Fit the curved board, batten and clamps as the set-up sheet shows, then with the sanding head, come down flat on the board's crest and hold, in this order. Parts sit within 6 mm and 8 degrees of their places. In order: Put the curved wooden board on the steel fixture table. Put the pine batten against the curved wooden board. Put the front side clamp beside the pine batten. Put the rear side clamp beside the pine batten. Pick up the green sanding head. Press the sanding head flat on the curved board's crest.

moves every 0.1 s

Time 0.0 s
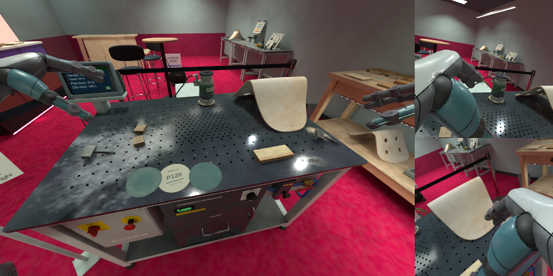C541 R606541327442566547563500578119t521486652i530630654m506630655e664594221 L428534337571560537514539409119t521513652i530370654m506370654e374618249 E492540

hold
R500498500 L500497500e495495496
R500492500e500494501 L500491499e486485488
R500484499e500487502 L500483499501500500500e480473481
R500477498501500500500e500481502 L499477499e479465480
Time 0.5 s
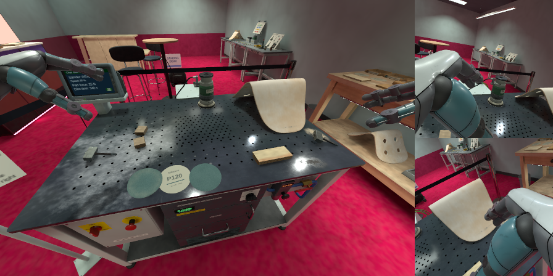C541 R606541328442566547563500578119t521486652i530630654m506630655e664596222 L428533338571559537514540409119t521514652i530370654m506370654e369616246 E492540

R500471499e502475504 L499472499e479460483
R500472500e502474504 L500471499e483461486
R500473500e502474503 L500473499e488464488
R500476500e500477500 L500476500501500500500e492469488
R500475499e500476500 L499475500e492468488
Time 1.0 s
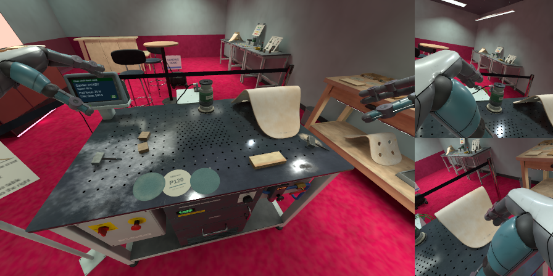C541 R605539331441566547563500578119t521486652i530630654m506630655e664596228 L428532341571559537514541410119t521514652i530370654m506370654e361609243 E492540

R500476499e500477499 L500476499e493468488
R500475500e500476499 L500475499e494468489
R501476500e500476498 L500476500e494467488
R501476500e500476497 L500476500e494466487
R500480500500500500500e499477495 L500480500e495468485
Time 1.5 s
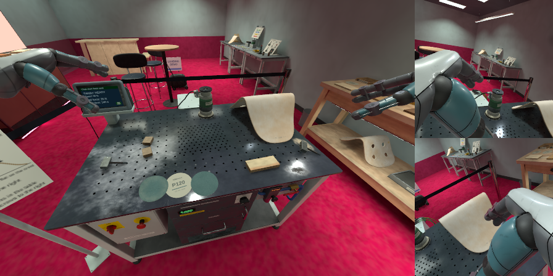C541 R605541337441566547563500578119t521486652i530630654m506630655e663597233 L427534347571559537514541410119t521514652i530370654m506370654e357607243 E492540

R499483501e498479494 L500484501e496470483
R500490501e498483492 L499492502499499500500e497474481
R500498501499500500500e499491494 L500501502e495483484
R500503501e500497498 L500504501499500500500e496493491
Re501499501 Le498498498
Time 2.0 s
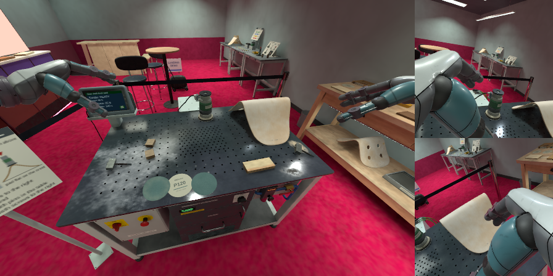C540 R604547342441566547563501578119t521486652i530630654m506630655e662599235 L427540352572559537514539409119t521514652i530370654m506370654e354604240 E492540

hold
hold
hold
B500499500
B502496501
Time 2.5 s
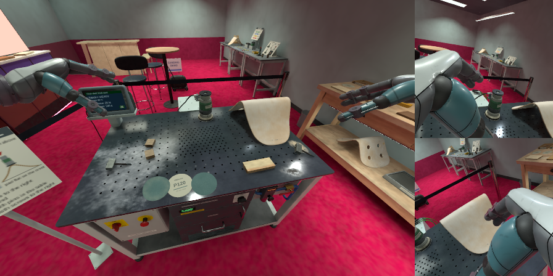C540 R604546342441566547563500578119t521486652i530630654m506630655e662599235 L426539352572559537514539409119t521514652i530370654m506370654e354604241 E492540

B504490502
B507484503
R503501502 B510479503
R503501502500500500500 B512474504
B513470505
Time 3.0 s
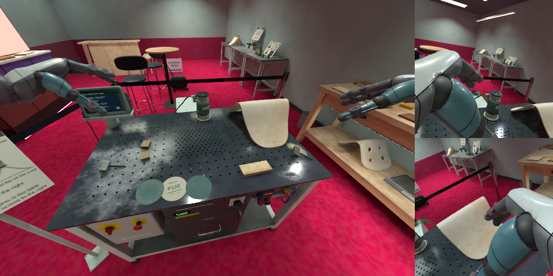C541 R604546342442566547563500578119t521486652i530630654m506630655e661599234 L426539352572559537514539409119t521514652i530370654m506370654e353604240 E492540

L500500501 B515467506
B516464506
R501500500 B517462506
B518461506
B518461506
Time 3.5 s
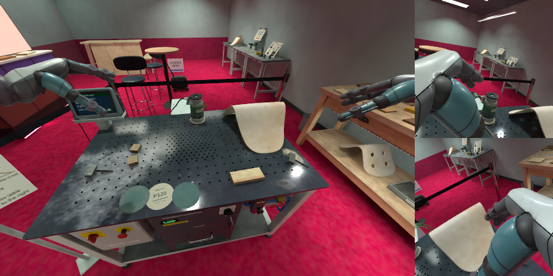C541 R604546342442566547563500578119t521486652i530630654m506630655e660599233 L426539352571559537514540409119t521514652i530370654m506370654e352604240 E492540

B518461507
B517462507
B516465506
B514468505
B513472505
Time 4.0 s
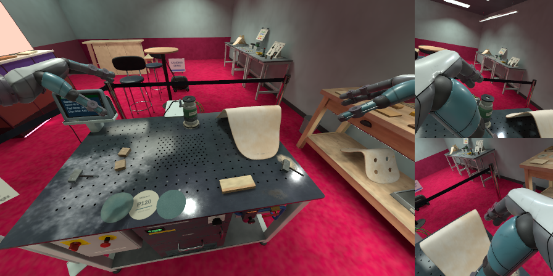C541 R604547342442566547563500578119t521486652i530630654m506630655e661599233 L426539352571560537514539409119t521514652i530370654m506370654e352604240 E492540

B511476504
B509481503
B506486502
B503492502
hold
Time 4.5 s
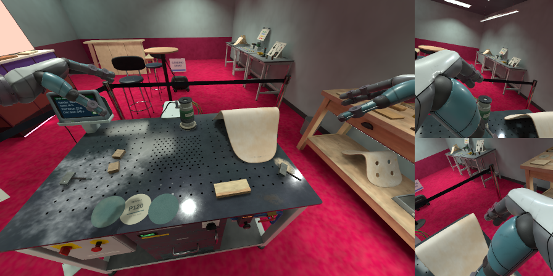C541 R604547342441566547563500578119t521486652i530630654m506630655e662599234 L426539352571560537514539409119t521514652i530370654m506370654e353604240 E492540

hold
hold
hold
hold
hold
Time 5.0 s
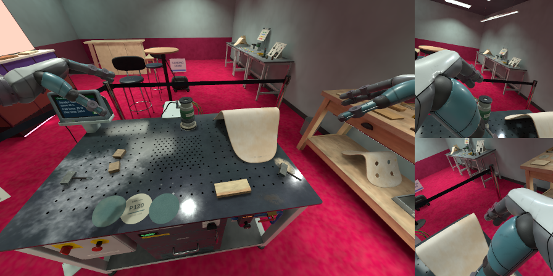C541 R604546342442566547563500578119t521486652i530630654m506630655e662599235 L426539352571559537514539409119t521514652i530370654m506370654e354604240 E492540

hold
hold
hold
hold
R502498505499501501500t500501500i500499500m500499500 L505498504498498499500t500499500i500501500m500501500
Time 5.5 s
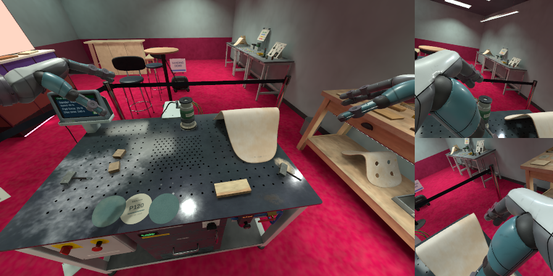C541 R604546342442566547563500578119t521486652i530630654m506630655e662599235 L426539352571559537514539409119t521514652i530370654m506370654e354604240 E492540

R503496511497502502500t500504501i500496501m500496500 L511496508496496497500t500496501i500504501m500504500
R505493519495503503500t500507501i500493501m500492500 L519492515493494495500t500493501i500507501m500508500
R506492525493504504500t500509501i500491501m500490500 L526491521489491494500t500491501i500509501m500510500
R507489530492505505500t500511500i500490500m500489500 L531489525487489493500t500489500i500510500m500511500
R508489534492506506500t500511500i500490500m500489500 L534489525487488492500t500489500i500510500m500511500
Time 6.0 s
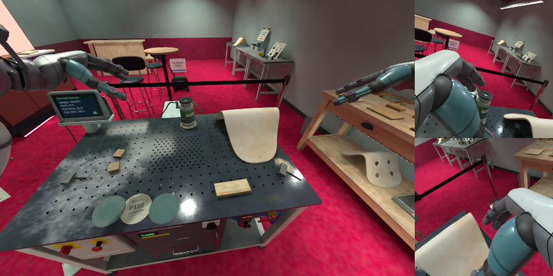C541 R606542353440567543567513573097t522499653i530616655m506617654e668584240 L437535361572558537530521407097t522501653i530384655m506383654e356598256 E492540

R509489536491506507500t500511500i500490500m500489500 L535491525487488492500t500489500i500510500m500511500
R509490538491506507500t500506500i500490500m500489500 L535492525487488492500t500494500i500510500m500511500
R509492539490507507500t500506500i500496500m500495500 L534494526486488492500t500494500i500504500m500505500
R509496540490507506500t500505500i500497500m500496500 L535498526486489492500t500496500i500503500m500504500
R510499540491507506500t499500500i500501500m500499500 L534501526487489493500t499500500i500499500m500501500
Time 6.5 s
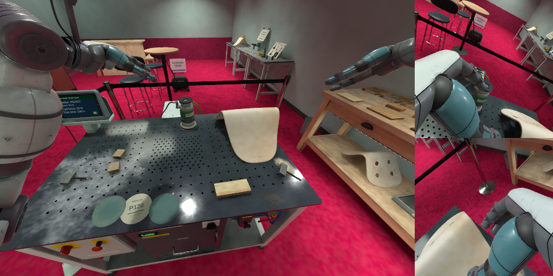C541 R611539373436567538571533562076t522510653i530606655m506606654e674555247 L454533374574556538549493413076t522490653i530394655m506395654e369591283 E492540

R510502539491507507500t500505500i500496500m500497500 L535504525487488493500t500495500i500504500m500503500
R509505538491507507500t500501500i500500499m500499500 L534507525486488492500t500499500i500500499m500501500
R509508538490507507500t500502500i500499500m500499500 L534510524486488492500t500498500i500501500m500501500
R508514538490507507500 L532514524486488493500i500501500
R508517537491507506500i500499500 L531516523487488493500i500501500e534495527
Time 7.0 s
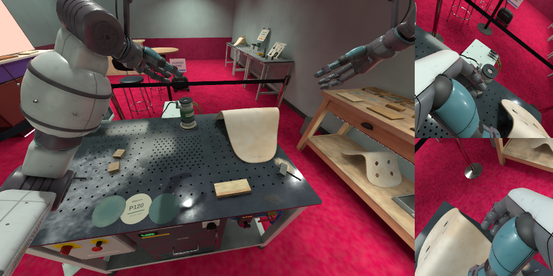C541 R615543391432566533572551546073t521512653i530605655m506604655e672521254 L471538387573555539563466430072t521489653i530396655m506396654e388587302 E492540

R508520536491507506500 L530519523487488492500e523489521
R508522535490507507500 L530522522487488492500e518487517
R507523534490506507500 L528522521487488492500e514483515
R507525533490506506500 L527525521486489492500e519489514
R507527532490507506500 L526526520486489492500e525497514
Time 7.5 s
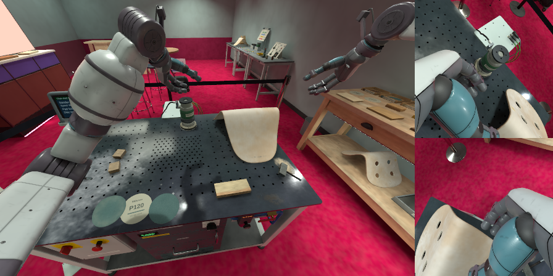C541 R619554408428563529570566528072t521512653i530604654m506604655e662504269 L485550398573554541568442455072t521488653i530396654m506396654e398582311 E492540

R506527531490507507500 L526528520486488492500
R507529530490507507500 L526529519487488492500
R507529530491507506500 L526530519487488492500
R507530529491506506500 L524530517487488493500e528504510
R506530527490506506500 L524531517486488493500e518494509
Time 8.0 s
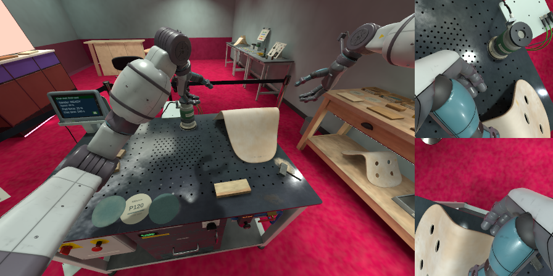C541 R623568423424559526563577508072t521512653i530604654m506604655e651501289 L497564408572554543565426485072t521488653i530396654m506396654e415585317 E492540

R505530526490506506500 L523530517487489492500e509486509
R504530525491507506500 L522530518487489492500e507483508
R502533522491506506500 L521532517487488492500e510488508
R501532520492506505500 L522531517487488492500e520497507
R497529517493504504500 L523531516487489492500e527504506
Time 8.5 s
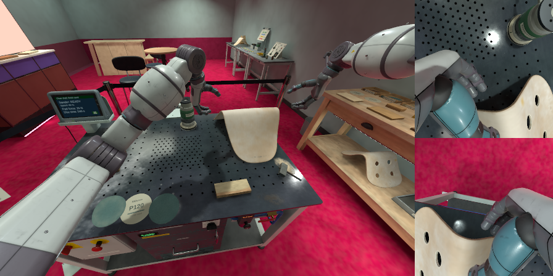C541 R624584434421556525555583489072t521512653i530604654m506604655e638510308 L509580417571554545553417516072t521488653i530396654m506396654e421579321 E492540

R493524513495503503500 L523530516488491493500
R490518510497502502500 L523527515492493495500
R490514507499502501500 L521523513495495497500
R490509504 L517515510
R492507502 L512508507
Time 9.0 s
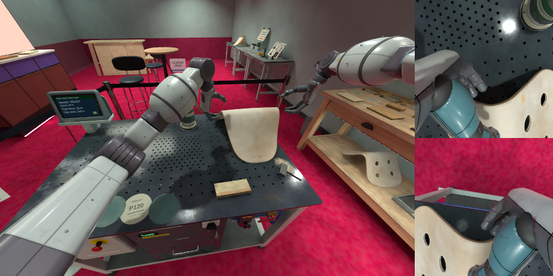C541 R619592438420554525552584484072t521512653i530604654m506604655e632516316 L519592424570555546546416530072t521488653i530396654m506396654e435581323 E492540

R496503501500500500500 L506504503
L502502501
hold
hold
hold
R496503500500501500500t500503500i500496500m500496500 L502502504t500497500i500504500m500504500
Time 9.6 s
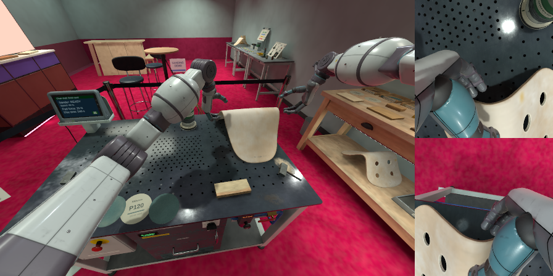C541 R619592438420554525552584484072t521512653i530604654m506604655e631517316 L520592424570554546546416530072t521488653i530396654m506396654e436582323 E492540

R492506501t500505500i500495500m500495500 L504505509500501499500t500495500i500505500m500505500
R487510503499501500500i500495500m500495500 L507508513i500505500m500505500
R484512504499501500500t500504500i500495500m500495500 L509510515500501499500t500496500i500505500m500505500
R483512504t500504500i500495500m500495500 L511511514t500496500i500505500m500505500
R484511504t500504500i500495500m500499500 L512510511t500496500i500505500m500505500
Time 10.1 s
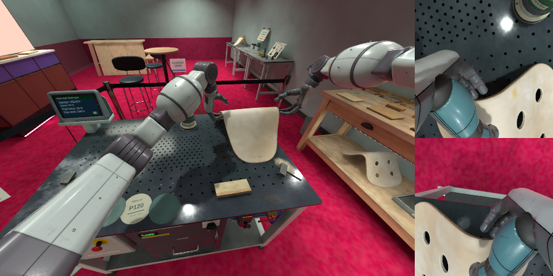C541 R613597439420555526552584483059t521518653i530597654m506598655e630517318 L523596430572554544545416529059t521483653i530403654m506402654e442580324 E492540

R484510505t500504500i500495500m499500500 L514509508501500500500t500496500i500505500m500499500
R483510505t500504500i500495500 L515509506t500496500i500505500
R488508504t500504500i500495500 L510508505t500496500i500505500e506495502
R491505502t500504500i500495500 L507506504t500496500i500505500e502492502
R495502501t500504500i500495500 L503501503t500496500i500505500e500494502
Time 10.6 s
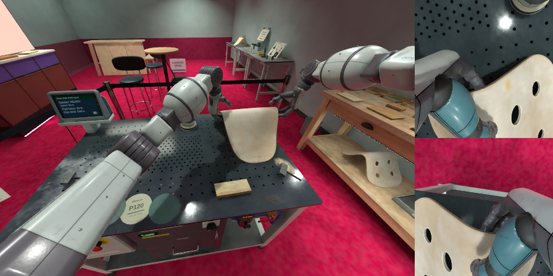C541 R607601442420555526552584483050t522524653i530589654m505598655e627519320 L529600434572553545545415528050t522477653i530411654m506402654e447578325 E492540

Rt500504500i500495500 Lt500496500i500505500e500498501
Rt500504500i500495500 L500501500t500496500i500505500
Rt500504500i500495500 Lt500496500i500505500
R500500500t500504500i500495500 Lt500496500i500505500
Rt500504500i500495500 Lt500496500i500505500
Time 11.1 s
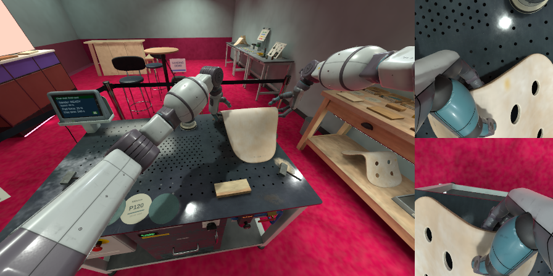C541 R606601442420555526552584483040t522529653i530581655m505598655e627519320 L529601434572553545545415528040t522471653i530419655m506402654e447577326 E492540

Rt500504500i500495500 Lt500496500i500505500
Rt500504500i500495500 Lt500496500i501500500
Rt500504500i501500500 Lt499496500i500499500
Rt499504500i500501500 Lt499496500
Rt499504500 Lt500496500
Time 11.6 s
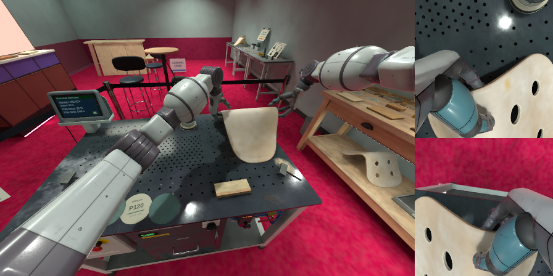C541 R606601442420555526552584483032t521536653i530579655m505598655e627519320 L529601434572553545545415528033t521464653i530420655m506402654e447577326 E492540

Rt500504500 Lt500496500
Rt500504500 Lt500496500
Rt500504500 Lt500496500
Rt500504500 Lt500496500
Rt500504500 Lt500496500
